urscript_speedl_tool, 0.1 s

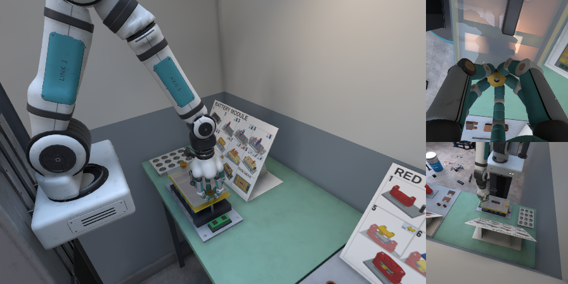R -62 533 606, 0 100 0, 98 0 -21, 23, tips 0 -19 146, 17 -8 146, 14 13 146, -8 19 147, -20 -3 147. Base. Camera 656, -5 49 87, 100 10 0

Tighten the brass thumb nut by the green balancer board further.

speedl(in_tool([0.000, 0.000, 0.000, 0.00, -0.01, 0.50]), a=5)
rq_move(241)
set_thumb([0.000, 0.000, 0.000])
set_index([0.008, 0.017, 0.004])
set_middle([0.000, 0.000, 0.000])
set_ring([-0.011, -0.003, -0.001])
set_little([0.002, -0.015, 0.000])
set_base([0.000, 0.000, 0.00])
